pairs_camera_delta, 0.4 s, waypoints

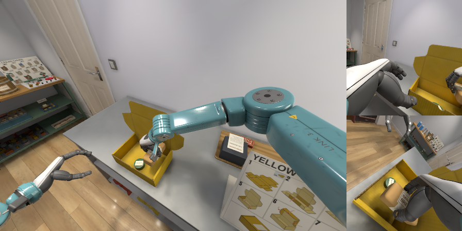R -93 173 539, 19 74 64, -86 -19 47, 49, tips 14 14 124, 21 78 125, 4 79 125. L -343 190 461, 72 11 68, 39 75 -53, 62, tips 15 -9 125, 21 -86 125, 4 -85 125. Base. Camera 602, 0 -77 -64

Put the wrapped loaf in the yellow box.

R: position x=-10 y=+51 z=+48 rotation rx=+0.4 ry=+1.4 rz=+1.5 grip=-15 thumb thumb_x=+0 thumb_y=+12 thumb_z=-2 index index_x=+0 index_y=-7 index_z=-1 middle middle_x=+0 middle_y=-4 middle_z=-1 | L: position x=+0 y=-1 z=-1 grip=-1 thumb thumb_x=+0 thumb_y=+0 thumb_z=+0 index index_x=+0 index_y=+0 index_z=+0 middle middle_x=+0 middle_y=+0 middle_z=+0 | base forward=+0 left=+0 turn_left=+0.0
